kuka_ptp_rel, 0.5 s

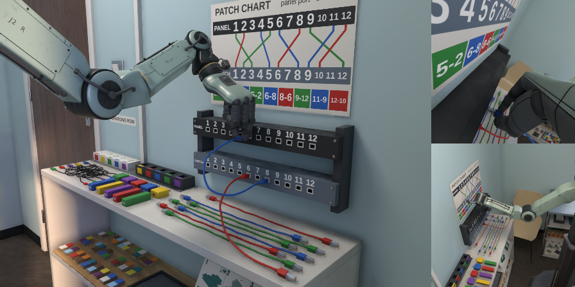R joints -81 45 69 -41 -111 87, 317 632 238, 5 10 -99, 94 -35 1, 1, tips 20 42 148, 22 70 150, 8 54 76, -14 52 67. Torso joints 701. Base. Camera 698 -254 411, -45 87 -20, 89 45 0

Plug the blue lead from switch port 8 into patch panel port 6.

PTP_REL {A1 0.09, A2 1.32, A3 -2.62, A4 0.32, A5 1.04, A6 0.84}
GRIP(0.0)
